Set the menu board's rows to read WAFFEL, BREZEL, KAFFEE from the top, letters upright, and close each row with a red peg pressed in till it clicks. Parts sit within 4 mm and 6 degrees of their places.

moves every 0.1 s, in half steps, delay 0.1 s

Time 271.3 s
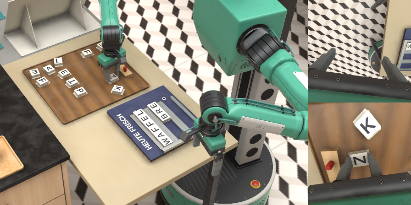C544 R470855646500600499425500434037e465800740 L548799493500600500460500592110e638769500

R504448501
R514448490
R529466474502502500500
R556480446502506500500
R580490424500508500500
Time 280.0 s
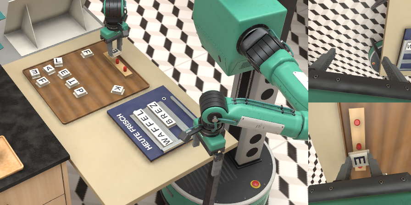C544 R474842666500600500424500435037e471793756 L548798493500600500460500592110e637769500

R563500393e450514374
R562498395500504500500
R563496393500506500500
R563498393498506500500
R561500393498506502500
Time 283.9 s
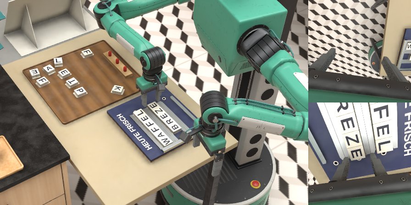C544 R505847605500600499410500455049e464803689 L548799493500600500460500592110e637769500

R392498577500560500500
R391498579500562500500
R392500577500560500500
R392498577502560500500
R391498579502560500500
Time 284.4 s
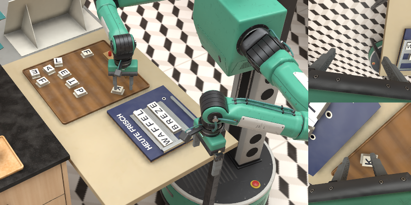C544 R476847626500600499400501510049e461802718 L548798493500600500460500592110e638769500

R390498577500562500500
R389500579500562502500
R392500577500560502500
R394500577502560500500
R392498577502560500500
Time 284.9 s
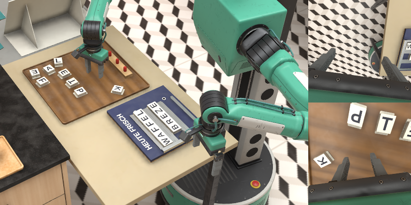C544 R447847646500600499421501562049e465800738 L548798493500600500460500592110e638769500

R392498577500560500500
R392498577500560502500
R392500577500560502500
R396502574500558502500
R422506556502544500500
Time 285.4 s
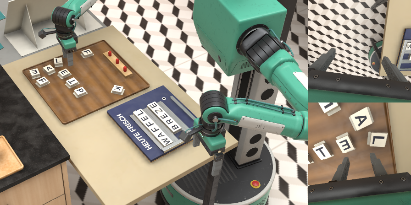C544 R418847666501600499466501594049e467798746 L548798493500600500460500592110e638769500

R451508536502528500500
R479506515500512502500
R495502505
hold
hold
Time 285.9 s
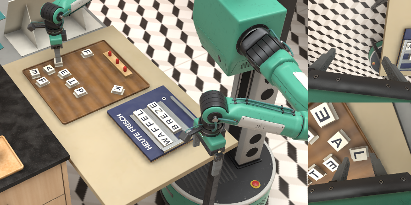C544 R411849671500600499478501598049e467798746 L548798493500600500460500592110e638769500

hold
hold
hold
R502498500
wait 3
R502514500500502500500
R502528500
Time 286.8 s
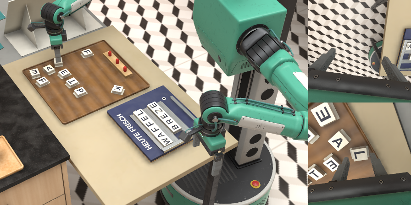C544 R411850670500600499478501598049e467799746 L548798493500600500460500592110e638769500

R502530500
R502522502
hold
R502502502
hold
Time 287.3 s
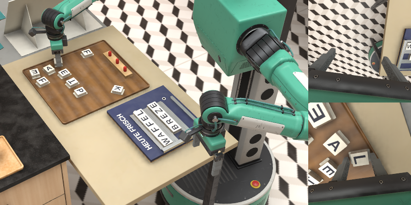C544 R411855670500600499479501598049e467801746 L548798493500600500460500592110e638769500

R502498500500500500479
hold
hold
hold
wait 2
R500474502
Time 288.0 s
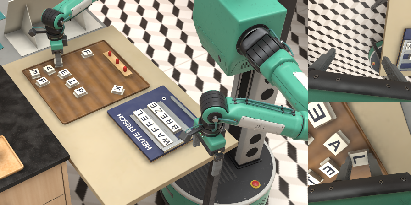C544 R411855670500600500479500598037e467801745 L548798493500600500460500592110e638769500

R502450500500498500500
R517446493500490502500
R538464480500480500500
R570480459500460500500
R600490438500440500500e496498489
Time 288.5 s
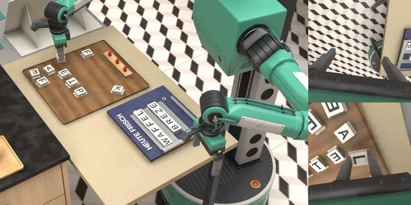C544 R419845665500600499463500593037e467798746 L548798493500600500460500592110e638769500

R617496430500432500500e493500481
R619496429500430498500
R619500429500430498500
R618500429498430498500
R618500429498430498500
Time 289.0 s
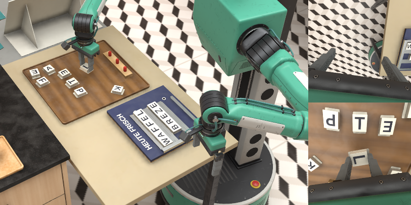C544 R450844646499600500415500553037e465799738 L548799493500600500460500592110e638769500

R615500430498432498500
R616498428500432500500
R617498428500430500500
R617498428500430500500
R617498430498430500500
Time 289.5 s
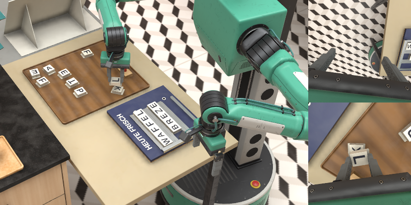C544 R480845627499600500400499491037e461801717 L548799493500600500460500592110e638769500

R615500432498432500500
R611502433498434498500
R584510449500450498500
R552516470500470500500
R524512488498486500500
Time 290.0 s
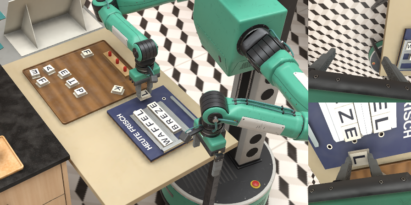C544 R504847611500600500417500445037e463803694 L548799493500600500460500592110e637769500

hold
hold
hold
hold
hold
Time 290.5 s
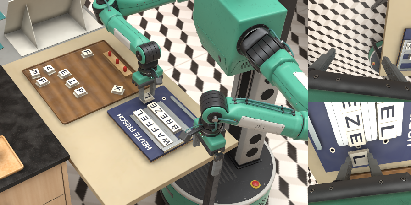C544 R505847611500600499418500443037e463803694 L548799493500600500460500592110e637769500

hold
R499498504
hold
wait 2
R502510502
R502520500
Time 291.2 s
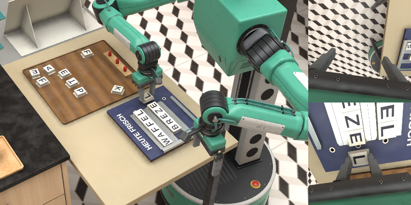C544 R505848611500600499418500443037e463804694 L548799493500600500460500592110e637769500

R505518497
R508512491
R515506484
R520500475
R526500468
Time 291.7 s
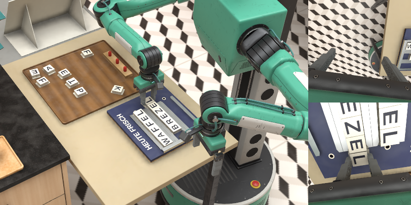C544 R508851607500600499418500443037e464806689 L548798493500600500460500592110e637769500

R526500466
R520500475
R513498486
R505498493
R502498498500500500512
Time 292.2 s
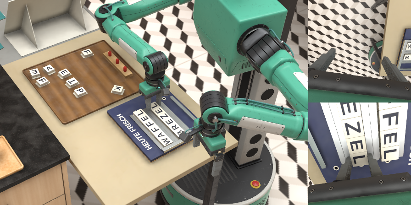C544 R512851601500600499418500443037e466806682 L548799493500600500460500592110e637769500

R502498500
hold
hold
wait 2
R502484502
R499472504500498500500
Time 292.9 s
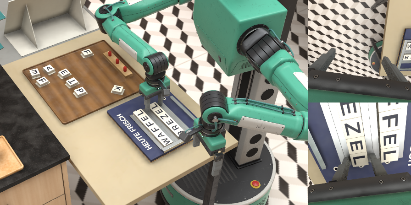C544 R512851601500600500418500443049e466805682 L548798493500600500460500592110e637769500

R495474507500488500500
R485488516500472500500
R469494527498444500500
R455498537498420500500
R451498540500410502500
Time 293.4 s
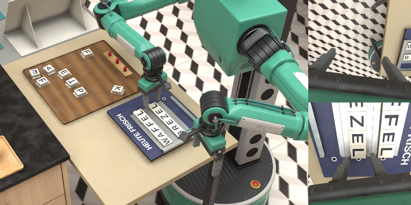C544 R506847605501600499445499417049e463801689 L548799493500600500460500592110e637769500

R450498542500408502500
R453498541500406500500
R453498541500408500500
R450498542500406500500
R450498542500406500500
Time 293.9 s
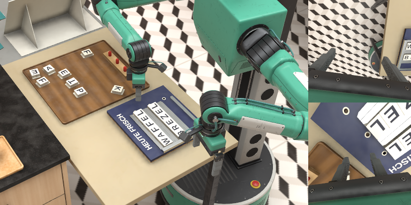C544 R494847615500600499518499402049e460795704 L548799493500600500460500592110e638769500

R450498542500406500500
R451498540500408502500
R451500540500408502500
R453502541500410500500
R464506532500432500500
